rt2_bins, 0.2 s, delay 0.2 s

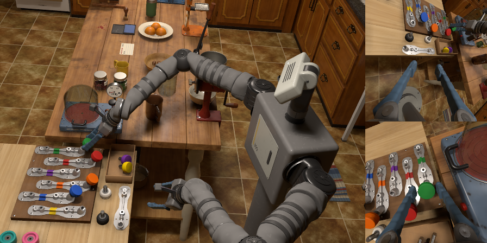R 706 -407 26, 59 -12 -80, -29 -95 -7, 56. L 484 10 122, 40 -58 -70, -45 -80 40, 53. Camera 712 994 1346, -22 -73 -65, -97 21 9

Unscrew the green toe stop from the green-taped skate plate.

0 128 128 128 178 127 55 139 128 128 128 128 128 128 145
